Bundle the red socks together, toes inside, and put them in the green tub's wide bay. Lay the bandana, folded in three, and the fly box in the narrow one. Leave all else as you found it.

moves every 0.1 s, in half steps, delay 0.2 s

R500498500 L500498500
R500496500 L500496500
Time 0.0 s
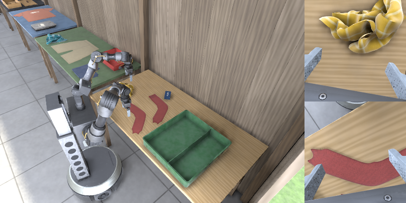C542 R450783542500600500457500590110e437696476 L447777653500600500457500590110e385712637

R500490500e500492500 L500490500e500494500
R500482500e500484500 L500484500e500484500
R500476500e500476500 L500476500e500476502
R500470500e502470500 L498468500e500470502
R500462500e502462500 L500460500e500464502
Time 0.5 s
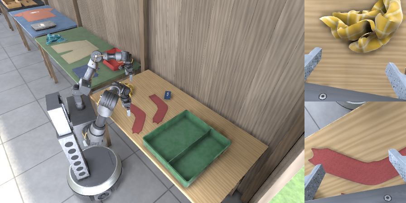C542 R450782542500600500457500590110e437695476 L447775653500600500457500590110e385710637

R500454500e500456500 L500454500e500456500
R498448500e498454500 L500448500e501452496
R498440500e495452497 L500442500e502450490
R500442500e497452497 L500444500e502452492
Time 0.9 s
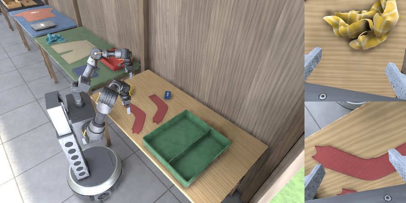C542 R450775542500600500457500590110e437688476 L447768653500600500457500590110e385703637

R500448500e498454500 L500446498e501454496
R500454500e500454500 L500452498e500456500
R500454500e500456500 L500454500e500456500
R500454500e500456500 L500454500e500456500
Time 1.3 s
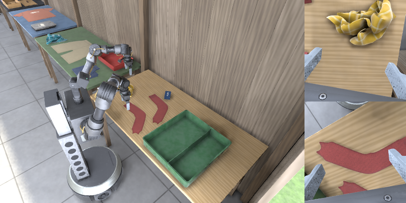C542 R450764542500600500457500590110e436678476 L447758653500600500457500590110e385693636

R500456500e500456500 L500454500e500456502
R498454500e500456500 L500452500e500456500
R500454498e500456500 L500454500e500456502
R500452500e500454500 L500452500e500454500
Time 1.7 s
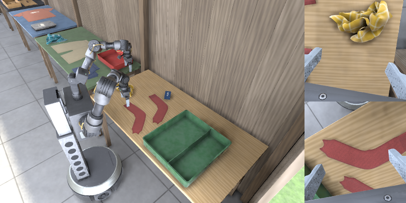C542 R450755542500600500457500590110e436669476 L447749653500600500457500590110e385685636

R500454500e500454500 L498454500e500454502
R500454500e502456500 L498454500e500454502
R500452500e500456500 L500452500e500454500
R500452500e500454500 L500452500e500454500
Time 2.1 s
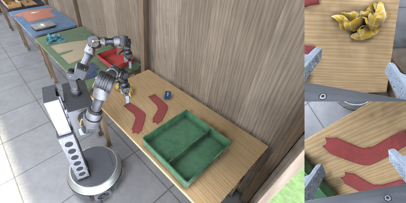C542 R450746542500600500457500590110e436660476 L447740653500600500457500590110e385676636

R498450500e498454500 L500450500e500454498
R498452500e500454500 L500452500e500454498
R500452500e500454500 L500452500e500454500
R500456500e502456500 L500456498e500456502
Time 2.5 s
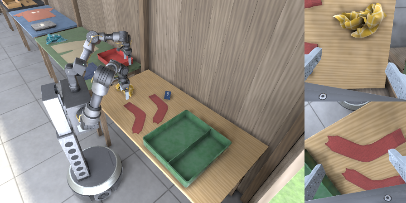C542 R450736542500600500457500590110e436649476 L447729653500600500457500590110e385664636

R500454500e500456500 L500454500e500456500
R500452500e500456500 L500452500e500456500
R500454498e500454500 L500452500e500456502
R500454498e500454500 L500454498e500454502
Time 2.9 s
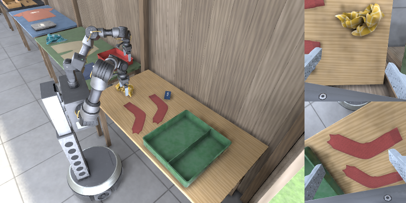C542 R450727542500600500457500590110e436640476 L447721653500600500457500590110e385655636

R500452500e500454500 L500452500e500454500
R500450500e500454500 L500450500e500454498
R500452500e500456500 L500452500e500454500
R500454500e500456500 L500454500e500456502
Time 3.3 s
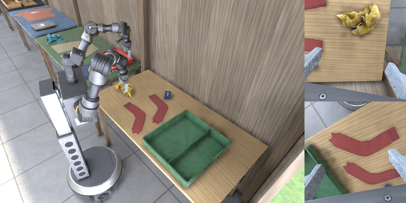C542 R450719542500600500457500590110e436633476 L447713653500600500457500590110e385648636

R500452500e500454500 L498452500e500454500
R498452500e500454500 L500452500e500454500
R498452500e500454500 L500452500e500454500
R500454500e500454500 L500452500e500454500
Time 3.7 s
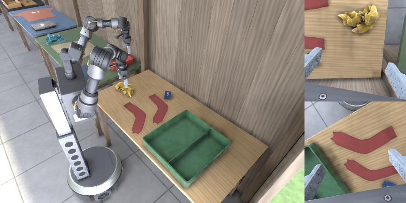C542 R450710542500600500457500590110e436624476 L447703653500600500457500590110e385639636

R500452500e500454500 L500452500e500454500
R500452500e500454500 L500452500e500454500
R500454500e502456500 L500454498e500456502
R500460500e504456501 L498460498e497458505
